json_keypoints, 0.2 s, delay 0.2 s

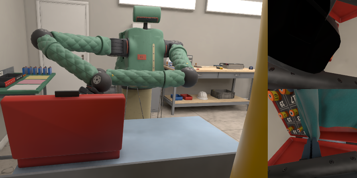R 787 -493 153, 13 -50 -86, 1 87 -50, 2. L 661 -491 158, 34 -48 -81, -1 -86 50, 3. Base. Camera 1623 -450 504, -95 23 -22, 22 97 4
{"right": {"points": [771.6, -433.4, 255.7, 787.3, -502.8, 158.5, 787.5, -483.4, 147.2]}, "left": {"points": [621.0, -433.8, 255.1, 661.2, -501.0, 163.4, 661.5, -481.1, 151.9]}, "base": [0.0, 0.0, 0.000]}

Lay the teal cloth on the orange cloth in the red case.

{"right": {"points": [770.0, -416.6, 246.0, 787.5, -485.2, 148.6, 787.7, -467.1, 138.1]}, "left": {"points": [621.0, -417.4, 248.7, 662.2, -483.5, 156.8, 662.4, -465.0, 146.1]}}
